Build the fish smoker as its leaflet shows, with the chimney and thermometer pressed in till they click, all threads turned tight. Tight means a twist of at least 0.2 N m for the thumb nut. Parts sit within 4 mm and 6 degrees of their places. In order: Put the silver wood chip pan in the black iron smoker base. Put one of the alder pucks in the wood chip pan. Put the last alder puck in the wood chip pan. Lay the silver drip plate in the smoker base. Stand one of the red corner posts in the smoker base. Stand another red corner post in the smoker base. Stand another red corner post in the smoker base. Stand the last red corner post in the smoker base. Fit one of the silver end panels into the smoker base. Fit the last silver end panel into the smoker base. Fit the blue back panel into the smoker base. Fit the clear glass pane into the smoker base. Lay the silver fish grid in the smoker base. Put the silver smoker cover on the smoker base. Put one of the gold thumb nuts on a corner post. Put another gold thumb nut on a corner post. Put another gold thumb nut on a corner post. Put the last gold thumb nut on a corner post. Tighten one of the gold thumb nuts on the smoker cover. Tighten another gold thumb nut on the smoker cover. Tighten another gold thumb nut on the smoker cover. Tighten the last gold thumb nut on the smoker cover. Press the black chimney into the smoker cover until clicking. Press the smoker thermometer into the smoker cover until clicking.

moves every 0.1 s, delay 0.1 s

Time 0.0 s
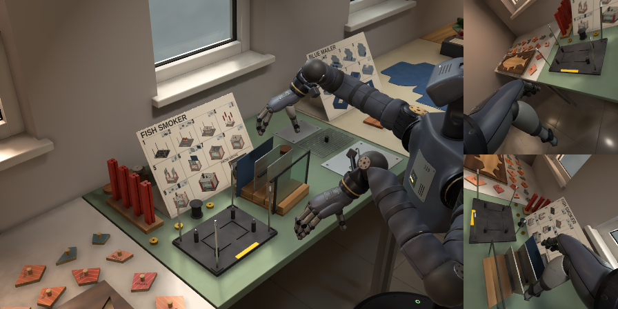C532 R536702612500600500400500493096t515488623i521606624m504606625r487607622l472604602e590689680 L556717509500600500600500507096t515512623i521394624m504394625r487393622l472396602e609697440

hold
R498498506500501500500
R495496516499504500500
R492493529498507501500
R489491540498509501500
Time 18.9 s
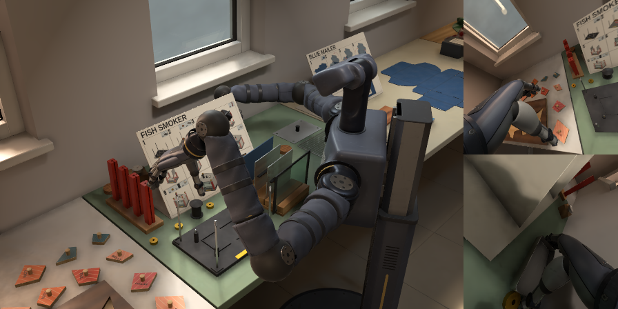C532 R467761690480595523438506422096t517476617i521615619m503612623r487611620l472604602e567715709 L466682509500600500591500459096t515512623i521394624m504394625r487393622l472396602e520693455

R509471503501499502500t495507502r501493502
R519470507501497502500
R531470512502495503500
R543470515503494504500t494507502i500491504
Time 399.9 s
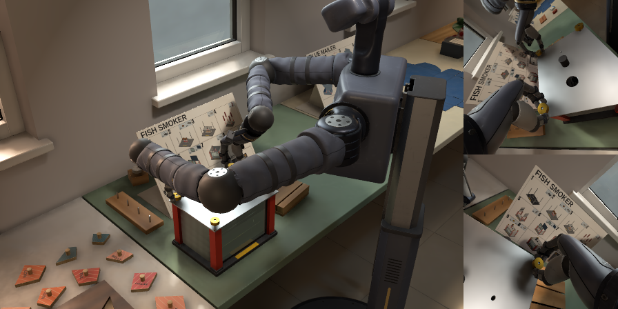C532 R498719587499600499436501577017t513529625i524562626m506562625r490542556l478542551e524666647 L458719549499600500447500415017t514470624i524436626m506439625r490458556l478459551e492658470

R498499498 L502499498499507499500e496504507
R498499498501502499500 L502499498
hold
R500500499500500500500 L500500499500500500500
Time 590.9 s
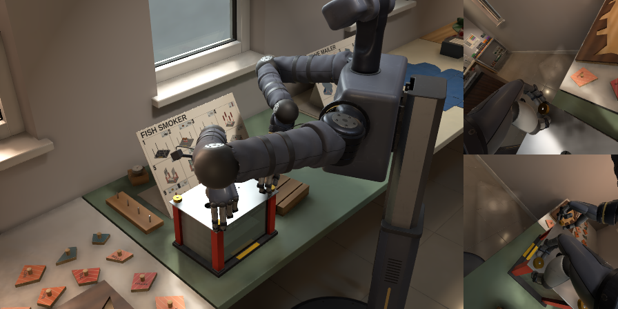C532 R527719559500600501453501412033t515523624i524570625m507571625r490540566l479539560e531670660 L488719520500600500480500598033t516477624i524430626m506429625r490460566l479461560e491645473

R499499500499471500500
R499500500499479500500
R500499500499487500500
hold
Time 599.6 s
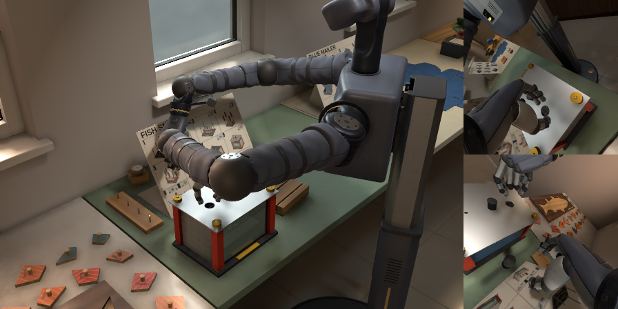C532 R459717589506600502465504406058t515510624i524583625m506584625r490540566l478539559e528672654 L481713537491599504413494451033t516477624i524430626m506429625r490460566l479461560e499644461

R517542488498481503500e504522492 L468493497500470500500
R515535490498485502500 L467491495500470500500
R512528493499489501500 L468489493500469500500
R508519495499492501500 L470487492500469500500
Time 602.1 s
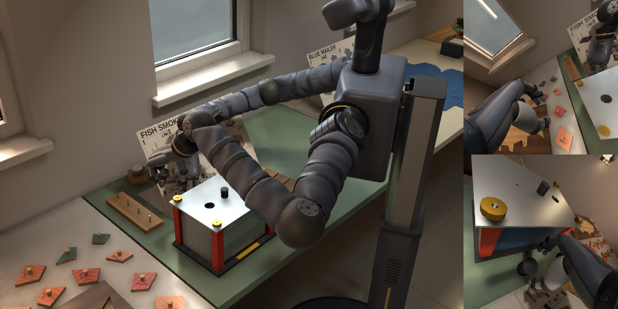C532 R469741582500600500501500400058t515510624i524583625m506584625r490540566l478539559e531686649 L461682511500600500586500449033t516477624i524430626m506429625r490460566l479461560e531655438

R501515499501500500500
R500517499
R500517500
R500517501
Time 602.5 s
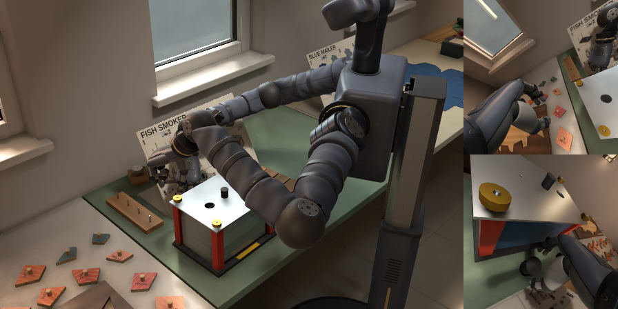C532 R469747582500600501501501400057t515511624i524583625m506583625r490540566l478539559e531688647 L461682511500600500586500449033t516477624i524430626m506429625r490460566l479461560e531655438

R500517500
R500516500
R501516500
R500515500
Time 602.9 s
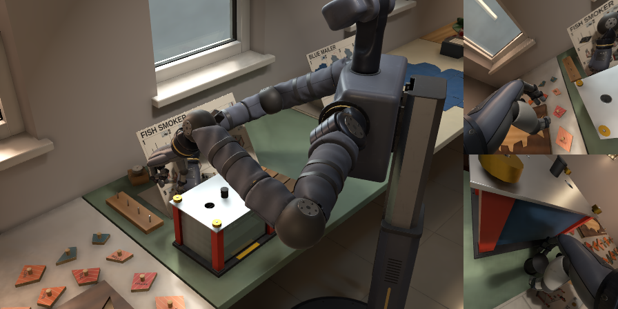C532 R469754582500600501501501400057t515511624i524583625m506583625r490540566l478539559e532692645 L461682511500600500586500449033t516477624i524430626m506429625r490460566l479461560e530655438

R500511500
hold
hold
hold
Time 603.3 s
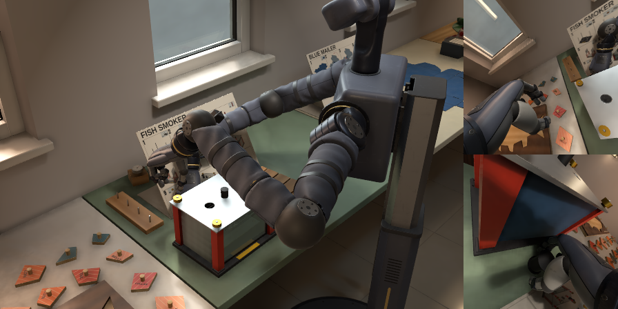C532 R469759582500600500501500400057t515511624i524583625m506583625r490540566l478539559e532694643 L461682511500600500586500449033t516477624i524430626m506429625r490460566l479461560e530655438

Rt500506500i500495500m500495500
hold
Ri500495500m500495500
Rt500504500i500495500m500495500
Rt500504500i500495500m500495500
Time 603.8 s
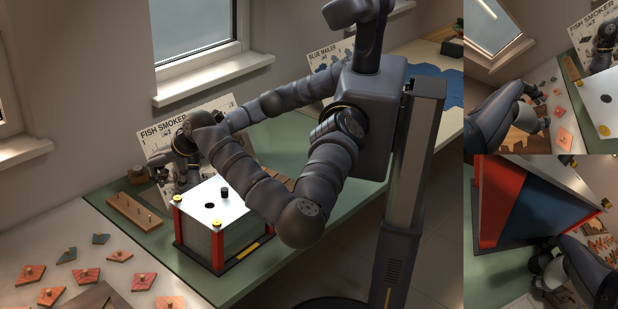C532 R469759582500600501501501400047t515516624i524578625m506578625r490540566l478539559e532694643 L461682511500600500586500449033t516477624i524430626m506429625r490460566l479461560e530655438

Ri500495500m500495500
Rt500503500i500495500m500495500
Rt500503500i500495500m500495500
Rt500504500i500495500m500495500
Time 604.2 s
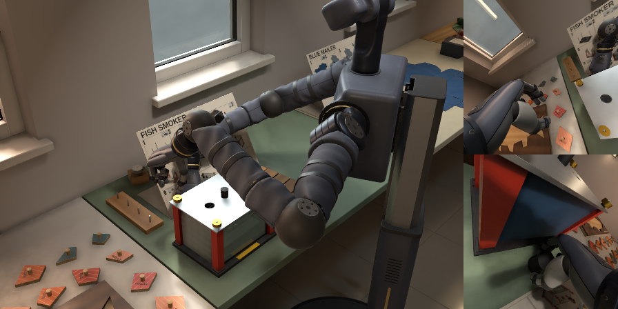C532 R469759582500600501501501400037t515520624i524572625m506572625r490540566l478539559e532694643 L461682511500600500586500449033t516477624i524430626m506429625r490460566l479461560e530655438

Rt500504500i500495500m500495500
Rt500504500i500495500m500495500
Rt500499500i500495500m500501500
Rt500501500i499500500m500499500
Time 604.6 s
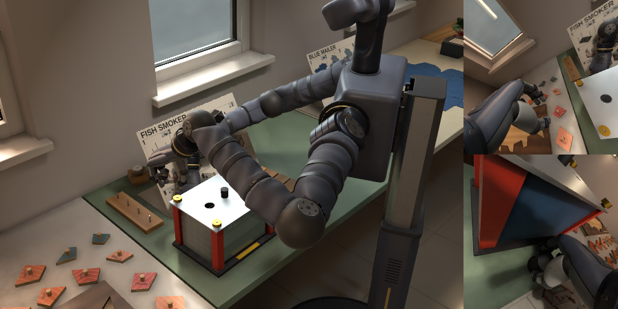C532 R469759582500600501501501400029t515523624i524566625m506567626r490540566l478539559e532694643 L461682511500600500586500449033t516477624i524430626m506429625r490460566l479461560e530655438

Rt501508498i499498499m500496498r500500499l501501499
Rt501514497i499496498m500494498r500500497l501501497
Rt501511498
Rt501510498i499494499r500500497l501500497
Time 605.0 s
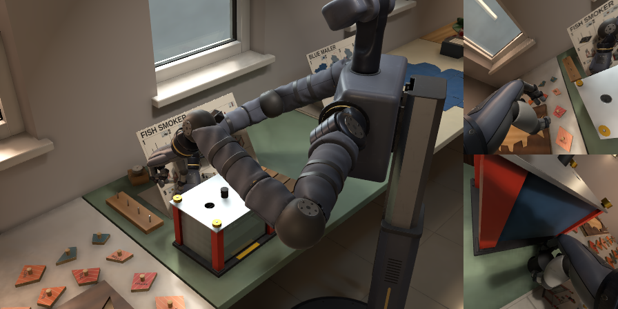C532 R469759582500600501501501400026t515525624i524566625m506565625r490540565l479539558e532694643 L461682511500600500586500449033t516477624i524430626m506429625r490460566l479461560e530655438

Rr500500497
Rt501511498i499493499m500495499l500500498
Rt501512498i499492498r500500497l500500498
hold
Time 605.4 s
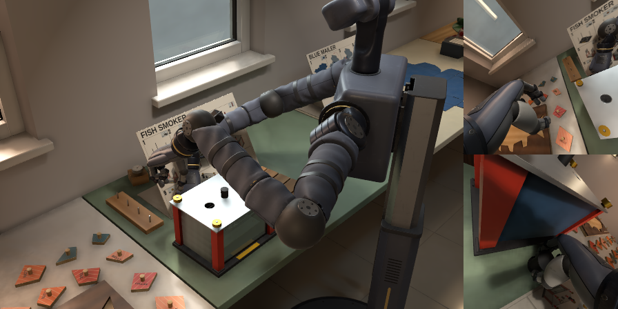C532 R469759582500600501501501400026t515525624i524566626m506565625r490540561l479540555e532694643 L461682511500600500586500449033t516477624i524430626m506429625r490460566l479461560e530655438

R500495500t501513497m500494498r500501497l500501498e499495503
R500485500l500501498e498491507
R499477502500501500500t501514497r500501498e498489510
R498474503499502500500i499492498r500501498l500501499e498489511
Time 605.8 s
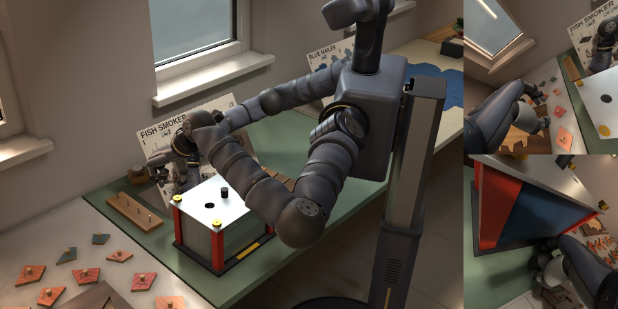C532 R469756582500600501501501400025t515525624i524565625m506565625r490541558l479540552e532692644 L461682511500600500586500449033t516477624i524430626m506429625r490460566l479461560e530655438

R495468506499503500500l500501499
R491459508499505500500r500501499
R490452508500507501500t501515496r499502499
R491448503500507501500
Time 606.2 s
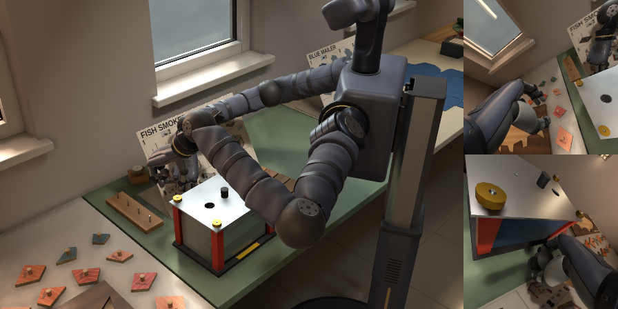C532 R466742584500600500496499400025t515525624i524565626m506565625r490542556l478541551e531686650 L461682511500600500586500449033t516477624i524430626m506429625r490460566l479461560e531655438

R494450495500506500500t502516496i499491497m499493497e494474506
R499457486500504500500e493476501
R505463474500502500500e492482494
R511467461500501499500t502516496e490485486
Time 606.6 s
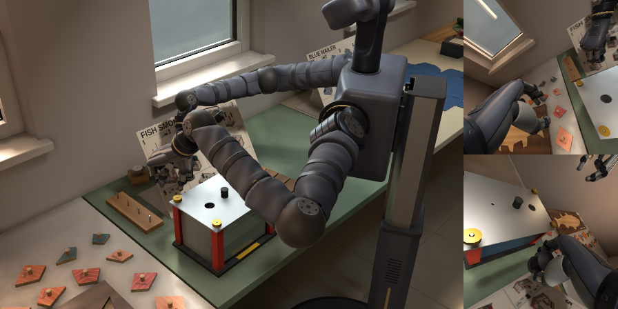C532 R464721582499600500487500401025t515525624i524565625m506564625r490543556l478542551e528675653 L461682511500600500586500449033t516477624i524430626m506429625r490460566l479461560e531655438

R516472452e489483482
R520480447501500499500
R523487447501502499500e490486477
R524494450500504500500e491478481
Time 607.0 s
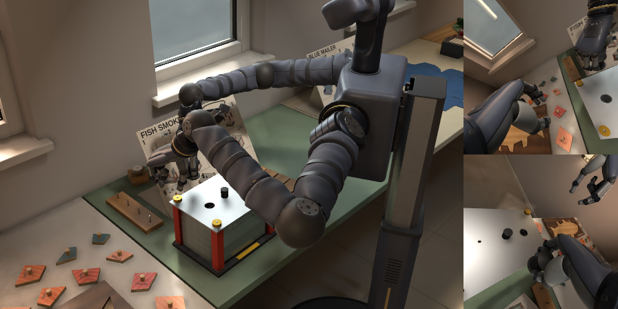C532 R470709563500600501486501401024t515525624i524565625m506564625r490543556l478542551e524668645 L461682511500600500586500449033t516477624i524430626m506429625r490460566l479461560e531655438

R523503458499505500500e494482486
R520510469499506500500
R514513480499506500500
R507513490499504500500
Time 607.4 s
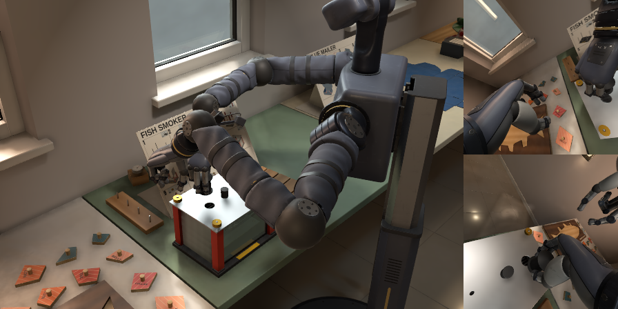C532 R480710544500600501479501402024t515525624i524565625m506564625r490543556l478542551e521662638 L461682511500600500586500449033t516477624i524430626m506429625r490460566l479461560e531655438

R503511496
hold
R501501500
hold
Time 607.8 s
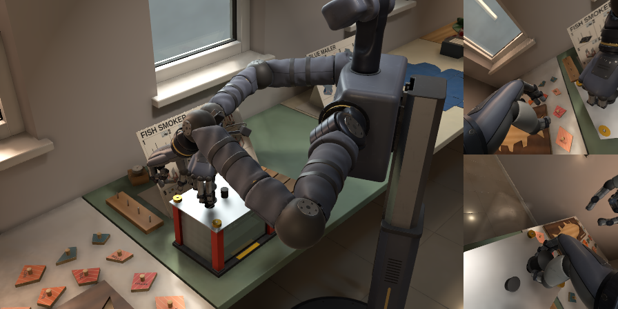C532 R482714541500600500475500403024t515525624i524565625m506564625r490543556l478542551e521664636 L461682511500600500586500449033t516477624i524430626m506429625r490460566l479461560e531655438

hold
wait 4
R500502501
R500504501
R499505502
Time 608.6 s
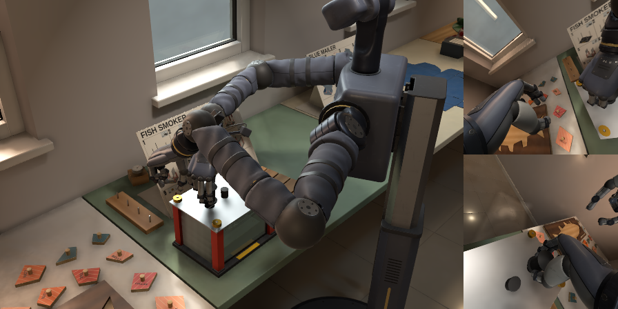C532 R482715542500600500475500403024t515525624i524565625m506564625r490543556l478542551e521665637 L461682511500600500586500449033t516477624i524430626m506429625r490460566l479461560e531655438

R499505501
R500505501
R501504500
R500504500
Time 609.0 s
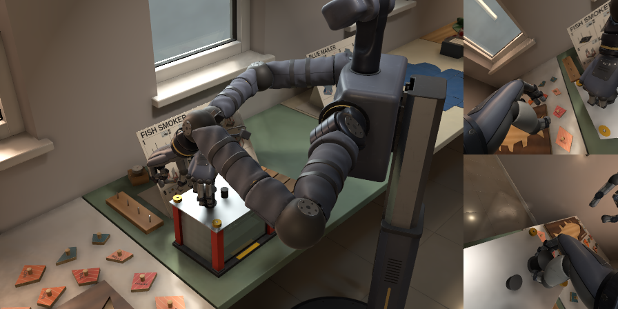C532 R482717542500600500475500403024t515525624i524565625m506564625r490543556l478542551e521666637 L461682511500600500586500449033t516477624i524430626m506429625r490460566l479461560e531655438

R500504500
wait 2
Ri498490497m501494498
hold
R500501500
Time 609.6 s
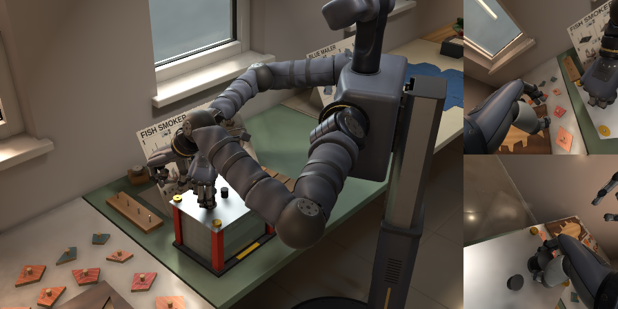C532 R482718542500600500475500403024t515525624i524565625m506564625r490543556l478542551e521667637 L461682511500600500586500449033t516477624i524430626m506429625r490460566l479461560e531655438

R500504500
R501506500
R501509501
R500511501
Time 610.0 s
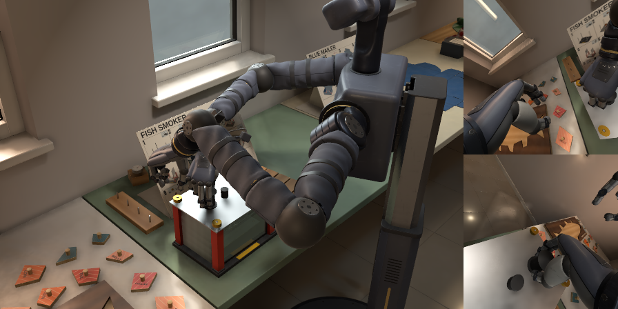C532 R482719542500600499475499403024t515525624i524565625m507564625r490543556l478542551e521667637 L461682511500600500586500449033t516477624i524430626m506429625r490460566l479461560e531655438

R500513501
R500513501i498492498m499493498
R500514502
R500515502
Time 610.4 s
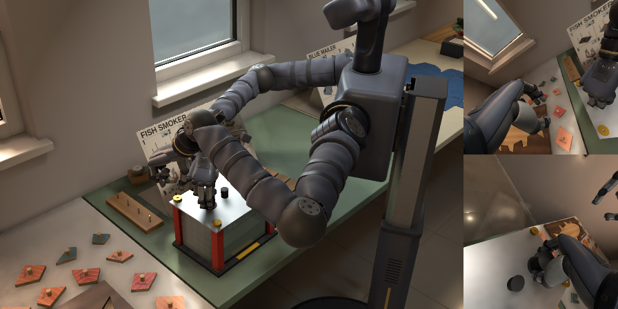C532 R482719541500600498475498403024t514524624i524564625m506563624r490543556l478542551e521668637 L462682511500600500586500449033t516477624i524430626m506429625r490460566l479461560e531655438

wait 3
R500514502
R500511502
R500508502
R500505501502501499500
R500502501
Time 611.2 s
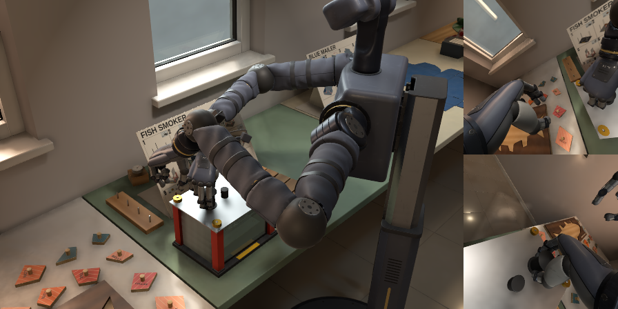C532 R482719542500600499475499403024t514525624i523564625m506563625r490543556l478542551e521668637 L462682511500600500586500449033t516477624i524430626m506429625r490460566l479461560e531655438

R500500501
R500497501
R500495501
R500494501
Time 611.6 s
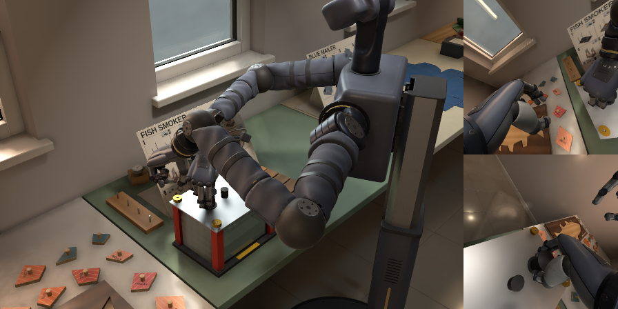C532 R482719542501600500475500403025t514525624i524565625m506564625r490543556l478542551e521667637 L461682511500600500586500449033t516477624i524430626m506429625r490460566l479461560e531655438

hold
Rt501516496i499490497m500492496
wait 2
R501499501
hold
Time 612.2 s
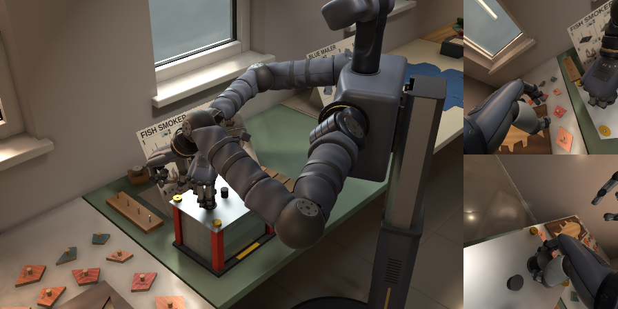C532 R482718542501600500475500403024t515525624i524566626m506564625r490543556l478542551e521667637 L461682511500600500586500449033t516477624i524430626m506429625r490460566l479461560e531655438

R501499501
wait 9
Rt501512497i498492498m500494498
Rt500505499i499497499m500498499
Rt500499500i500501500m500501500
Rt500498500i500502500m500502500
R500500500t500497500i500503500m500503500
Rt500496500i500504500m500504500
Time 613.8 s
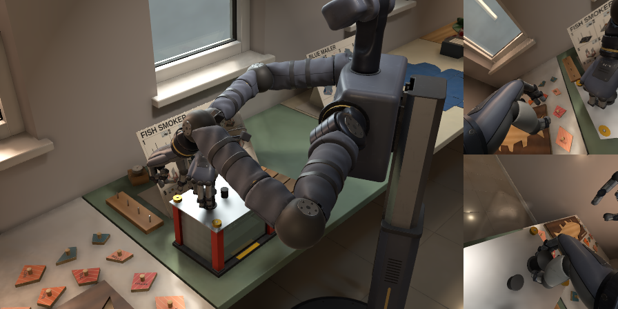C532 R482718542500600500474500403029t515524624i524568626m506567625r490543556l478542551e521667637 L461682511500600500586500449033t516477624i524430626m506429625r490460566l479461560e531655438

Rt500490500i500511500m500512500r500499502l500499501
Rt500489500i500513500m500514500r500498506l501498505
Rr500499504l500499504
Rr501497504l500499503
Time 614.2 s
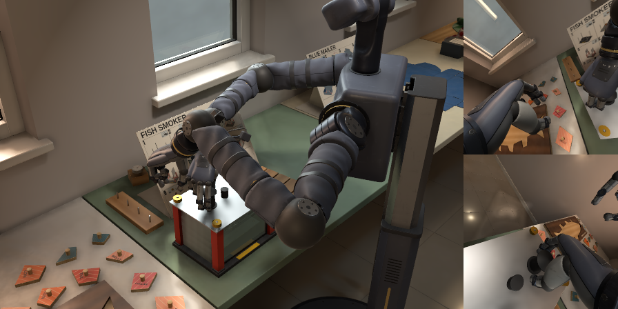C532 R482718542500600500475500403051t514514624i524580626m506579625r490541560l478540554e521667637 L461682511500600500586500449033t516477624i524430626m506429625r490460566l479461560e531655438

Rr501498504l501498503
Rl501499503
R501499500r500500502
R501496500r499500502l500500502
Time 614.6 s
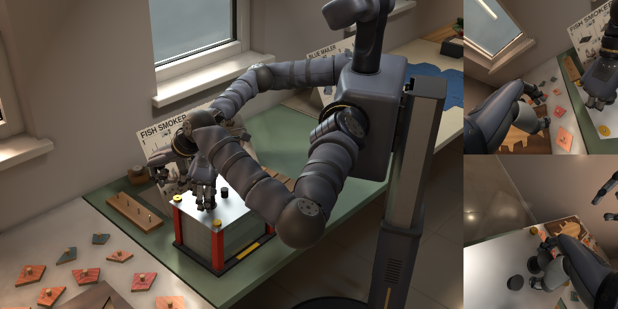C532 R482718542500600500475500403056t514511624i524582626m506582625r491539564l479538558e521667637 L461682511500600500586500449033t516477624i524430626m506429625r490460566l479461560e531655438

R500492501
R500489501r500501501l500500501
R500486500r500501501
R500482500
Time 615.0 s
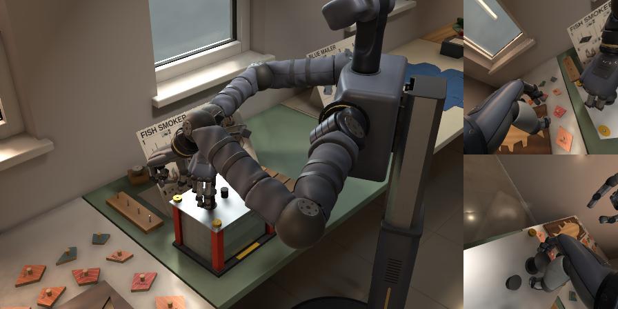C532 R482715542500600500475500403056t514511624i524582626m506582625r490540565l478538559e521666637 L461682511500600500586500449033t516477624i524430626m506429625r490460566l479461560e531655438

R500478500
R500477500
R500478500
R501486500
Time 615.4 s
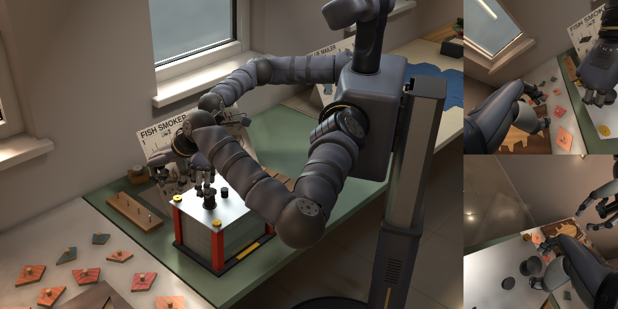C532 R482705542500600500474500403056t514511624i524582626m506582625r490540566l478539559e521662637 L461682511500600500586500449033t516477624i524430626m506429625r490460566l479461560e531655438

R500494500
R500499500
hold
R500500501 Lt499503500i500496500m500496500
R501494503500501500500e500491503 Lt499510500i500489500m500489500
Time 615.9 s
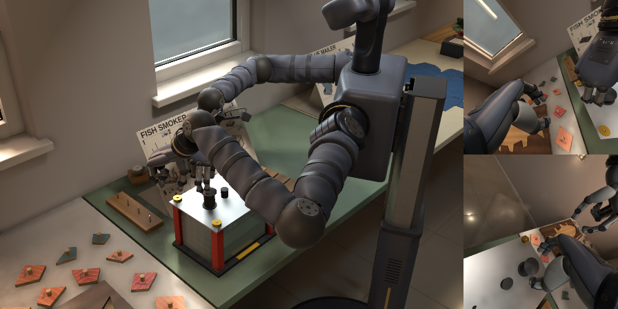C532 R482703542500600500475500403056t514511624i524582626m506582625r490540566l478539559e520660637 L461682511500600500586500449033t516477624i524430626m506429625r490460566l479461560e531655438

R502487507500503500500e501484508
R504486518500507500500e504483520 Lt500507500
R506489532500513500500e510484534
R507495547500519501500
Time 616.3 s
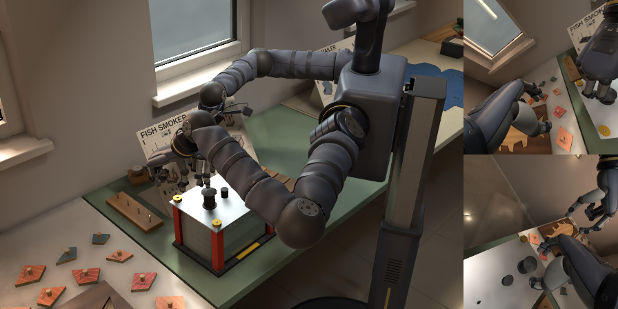C532 R483699545500600500469500405056t514511624i524582626m506582625r490540566l478539559e521654641 L461682511500600500586500449053t515486624i524419626m506419625r490460566l479461560e531655438

R509498557500523500500
R509499563500525500500
R509498564501525500500
R508495564500524499500e535491546
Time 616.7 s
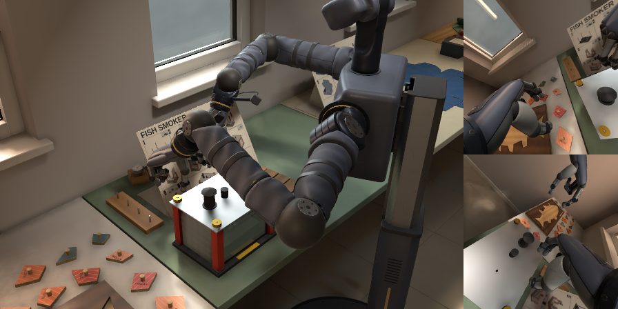C532 R486697569499600500440500420056t514511624i524582626m506582625r490540566l478539559e531650663 L461682511500600500586500449054t515487624i524419626m506419625r490460566l479461560e531655438

R506492564500524499500e538491543
R507490565500524500500e541492539
R509488564500523500500e543492535
R510489560501521499500e541493529
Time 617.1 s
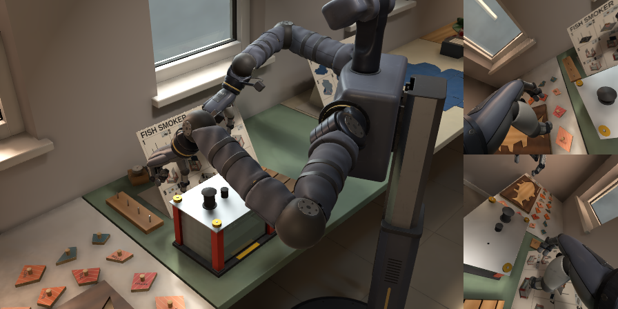C532 R489694597499600499415499447056t514511624i524582626m506582625r490540566l478539559e548646682 L461682511500600500586500449054t515488624i524419626m506419625r490460566l479461560e531655438

R510490555501520499500e538495523
R509492546501517499500e533496518
R507493537501514499500
R505496527501510499500
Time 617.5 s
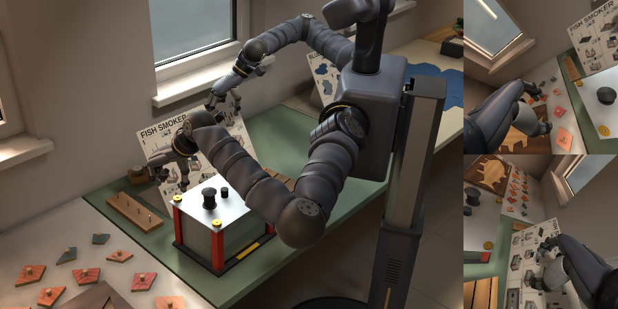C532 R493690621499600500403499474056t514511624i524582626m506582625r490540566l478539559e565644693 L461682511500600500586500449054t515488624i524419626m506419625r490460566l479461560e531655438

R503497519500507500500
R502498510
hold
hold
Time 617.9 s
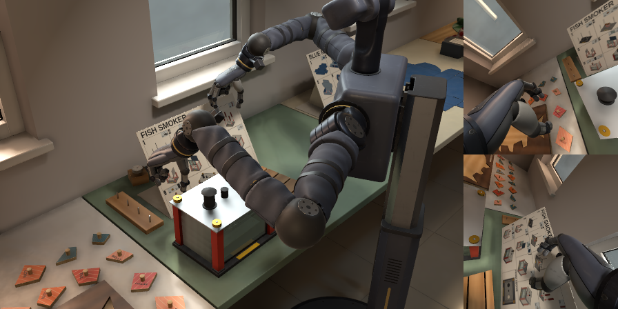C532 R495688630500600500401500485056t514511624i524582626m506582625r490540566l478539559e571644696 L461682511500600500586500449054t515488624i524419626m506419625r490460566l479461560e531655438

hold
hold
hold
B501500494
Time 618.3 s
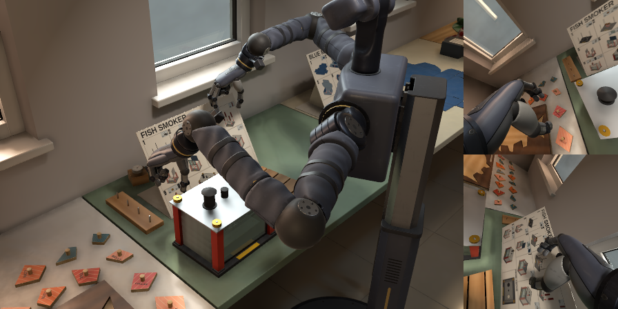C532 R495688630500600500401500485056t514511624i524582626m506582625r490540566l478539559e571644696 L461682511500600500586500449054t515488624i524419626m506419625r490460566l479461560e531655438

B504500483
B507500470
R499500502500501500500 L499500503 B510500458
R499501503 B512499447
